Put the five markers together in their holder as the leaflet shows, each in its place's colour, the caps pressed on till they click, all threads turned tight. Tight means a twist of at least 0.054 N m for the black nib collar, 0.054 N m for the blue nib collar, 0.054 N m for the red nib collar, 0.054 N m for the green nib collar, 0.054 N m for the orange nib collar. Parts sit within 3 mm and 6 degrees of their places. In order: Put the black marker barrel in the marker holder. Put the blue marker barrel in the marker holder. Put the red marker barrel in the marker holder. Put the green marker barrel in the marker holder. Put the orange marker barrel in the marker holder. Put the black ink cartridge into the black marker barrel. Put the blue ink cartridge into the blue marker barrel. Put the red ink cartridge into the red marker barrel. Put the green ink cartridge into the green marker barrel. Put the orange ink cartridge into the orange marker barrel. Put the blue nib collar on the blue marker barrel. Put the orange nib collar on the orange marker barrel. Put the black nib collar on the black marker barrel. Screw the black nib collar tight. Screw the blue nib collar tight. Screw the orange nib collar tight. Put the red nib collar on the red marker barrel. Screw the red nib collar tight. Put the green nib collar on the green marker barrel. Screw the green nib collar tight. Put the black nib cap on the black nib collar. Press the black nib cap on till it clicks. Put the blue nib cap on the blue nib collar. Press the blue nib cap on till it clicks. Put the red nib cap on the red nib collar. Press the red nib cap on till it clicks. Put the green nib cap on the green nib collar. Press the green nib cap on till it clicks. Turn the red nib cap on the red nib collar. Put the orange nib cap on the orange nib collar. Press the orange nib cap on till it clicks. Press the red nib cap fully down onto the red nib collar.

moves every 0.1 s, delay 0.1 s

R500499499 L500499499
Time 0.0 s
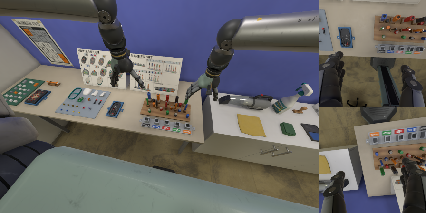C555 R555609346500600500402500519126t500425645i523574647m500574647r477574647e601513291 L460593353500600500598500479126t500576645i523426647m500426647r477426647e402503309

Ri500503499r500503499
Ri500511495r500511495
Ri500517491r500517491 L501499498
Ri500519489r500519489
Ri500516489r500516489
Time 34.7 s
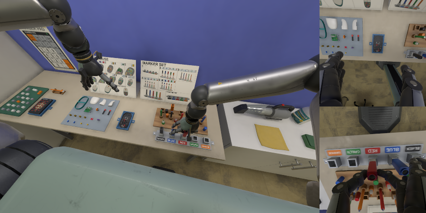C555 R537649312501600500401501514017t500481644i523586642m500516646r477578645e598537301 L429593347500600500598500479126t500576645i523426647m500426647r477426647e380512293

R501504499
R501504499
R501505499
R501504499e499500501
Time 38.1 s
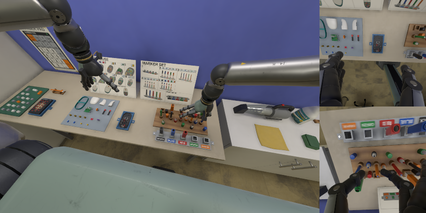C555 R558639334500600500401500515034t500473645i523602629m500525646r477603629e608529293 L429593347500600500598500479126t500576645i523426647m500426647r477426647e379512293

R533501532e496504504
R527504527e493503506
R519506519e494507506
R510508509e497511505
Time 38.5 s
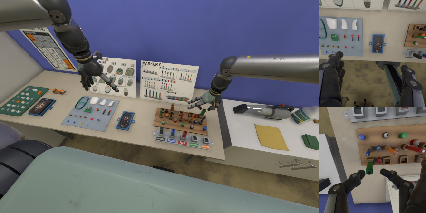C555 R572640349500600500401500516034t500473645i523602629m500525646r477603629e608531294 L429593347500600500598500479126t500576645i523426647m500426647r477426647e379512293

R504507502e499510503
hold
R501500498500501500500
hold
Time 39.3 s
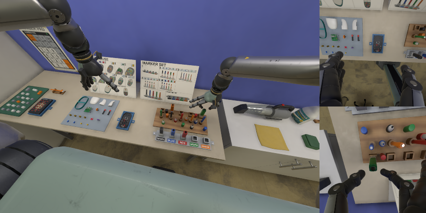C555 R574643352500600500401500516034t500473645i523602629m500525646r477603629e608534295 L429593347500600500598500479126t500576645i523426647m500426647r477426647e379512293

R501517499
R501517499
R501513499
R500506499
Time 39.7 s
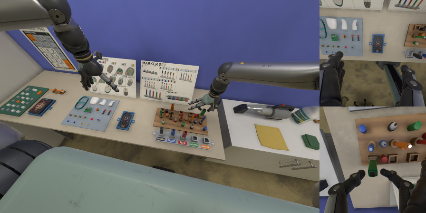C555 R574649352500600500401500516034t500473645i523602629m500525646r477603629e607538296 L429593347500600500598500479126t500576645i523426647m500426647r477426647e379512293

R500502498
hold
Rt500501500m500499500
Rt500505500m500495500
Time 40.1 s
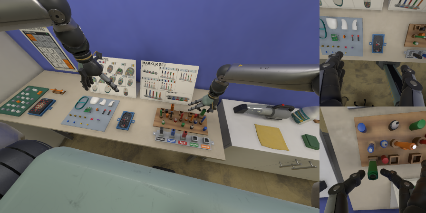C555 R574651352500600500401500516034t500473645i523602629m500525646r477603629e607539297 L429593347500600500598500479126t500576645i523426647m500426647r477426647e379512293

hold
Rm500495500
Rt500504500m500495500
Rt500504500m500495500
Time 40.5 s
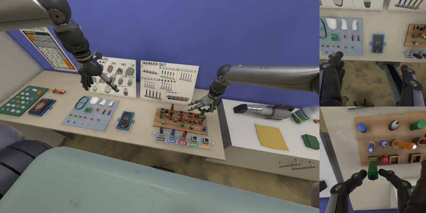C555 R574651352500600500401500516023t500478645i523602629m500519646r477603629e607539296 L429593347500600500598500479126t500576645i523426647m500426647r477426647e379512293

Rt500504500m500495500
Rt500502500m500498500
Rt500503499i500499501m500494498r500499501
Rt500507497i500496503m500488495r500496503
Rt500510496i500494505m500484493r500493506
Ri500494505r500494505
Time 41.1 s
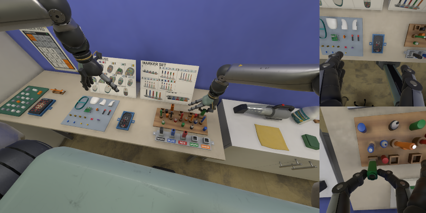C555 R574651352500600500401500516018t500481645i523600631m500516646r477600632e607539296 L429593347500600500598500479126t500576645i523426647m500426647r477426647e379512293

Rt500510497i500494505m500485494r500494505
Ri500493505r500494505
Ri500493504r500494504
Ri500493504
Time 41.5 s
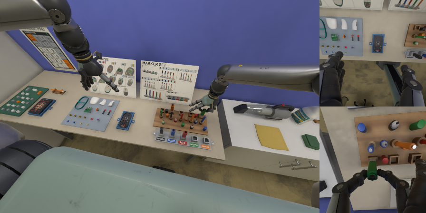C555 R574651352500600500401500516017t500481644i523594636m500516646r477594637e607539296 L429593347500600500598500479126t500576645i523426647m500426647r477426647e379512293

R500493499i500493504r500496502
R501485498i500494503r500495503
R503475495i500494503r500494503
R506470489i500495503r500494503
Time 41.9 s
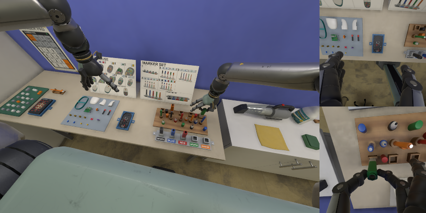C555 R574648352500600500401500516017t500481645i523585641m500516646r477588640e607538296 L429593347500600500598500479126t500576645i523426647m500426647r477426647e379512293

R513476477e517482483
R520487464i500497502r500495502
R521494456i500497502r500495502
R515497455
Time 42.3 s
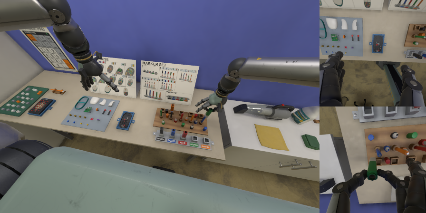C555 R580639343500600500401500516017t500481645i523580644m500516646r477581643e616531287 L429593347500600500598500479126t500576645i523426647m500426647r477426647e380512293

R497498458
R478497463
R464497471e494496506
R457498475e487496514
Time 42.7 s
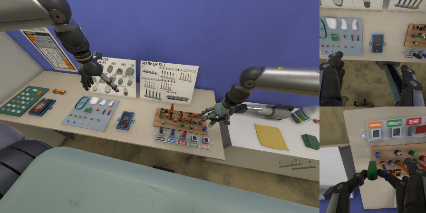C555 R579638326500600501401500516017t500481645i523578645m500516646r477578645e624530279 L429593347500600500598500479126t500576645i523426647m500426647r477426647e379512294

R457498475e484498517
R461499472e484499516
R470504476
R478509480
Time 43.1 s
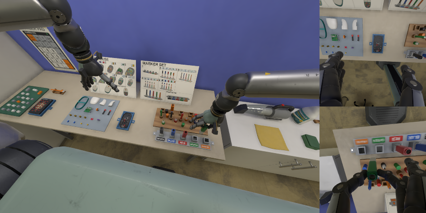C555 R562638315501600500401500516017t500481645i523578645m500516646r477578645e619529284 L429593347500600500598500479126t500576645i523426647m500426647r477426647e380512293

R488510488
R495508495
R499505499500499500500
R501501499
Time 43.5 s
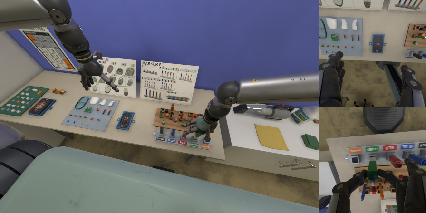C555 R555641309500600500401500516017t500481645i523578645m500516646r477578645e615531289 L429593347500600500598500479126t500576645i523426647m500426647r477426647e379512293

hold
hold
hold
R500501499500499500500
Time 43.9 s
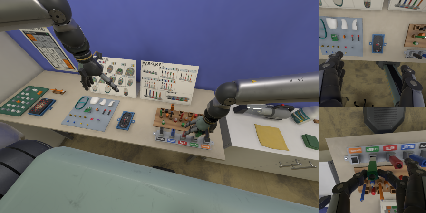C555 R555642309500600500401500515017t500481645i523578645m500516646r477578645e615532289 L429593347500600500598500479126t500576645i523426647m500426647r477426647e379512293

R500503499500498499500
R500504499500498499500
R500504499500499499500
R501504499
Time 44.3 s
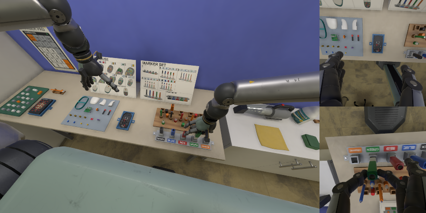C555 R555643309501600500401501513017t500481645i523578645m500516646r477578645e614533290 L429593347500600500598500479126t500576645i523426647m500426647r477426647e379512293

R501505498
R501505499
R501505499
R500505499
